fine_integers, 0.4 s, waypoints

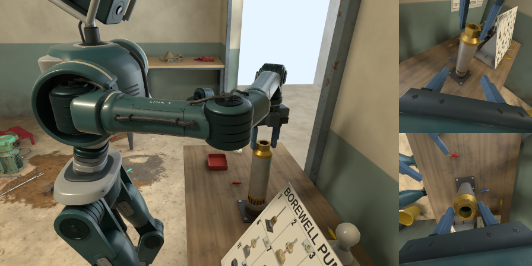R 506 -69 263, 0 0 -100, 99 13 0, 55. L 436 33 223, 45 -71 -55, -84 -54 0, 75. Base. Camera 268 -746 633, 6 90 -44, 100 -6 1
50610,-6884,26325,-20735,-23573,-9,5481,43634,3312,22272,21248,-11646,11443,7500,0,0,0

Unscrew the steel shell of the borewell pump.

50601,-6864,26322,-21110,-23237,-18,1481,43613,3335,22268,21247,-11644,11442,7500,-23,10,1
